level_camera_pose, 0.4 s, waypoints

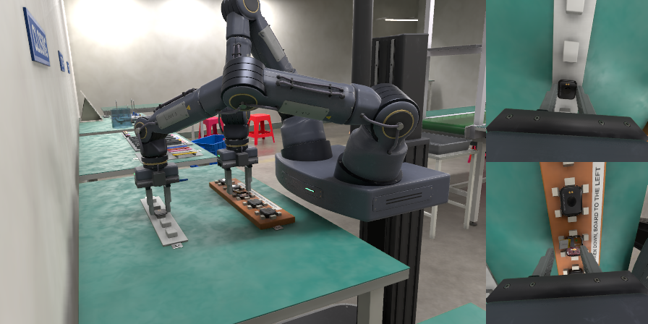R -26 340 1053, 0 100 0, 92 0 39, 48. L -244 360 964, 0 100 0, 92 0 39, 33. Base. Camera 388, -1 24 97, 100 4 0
R494585513500600500592500539048 L439590491500600500592500539033 B500500500

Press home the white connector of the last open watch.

R492587512 L439590491500600500592500539029
